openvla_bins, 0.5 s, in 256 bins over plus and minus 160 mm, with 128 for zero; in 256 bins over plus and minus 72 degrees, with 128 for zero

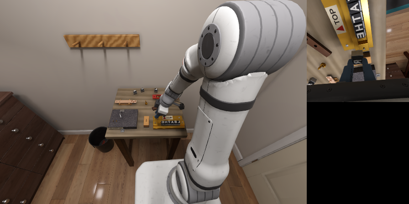R 21 74 709, -33 58 75, -14 75 -64, 20. Camera 678, 0 -67 -75

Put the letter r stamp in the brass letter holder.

139 146 131 127 119 119 0
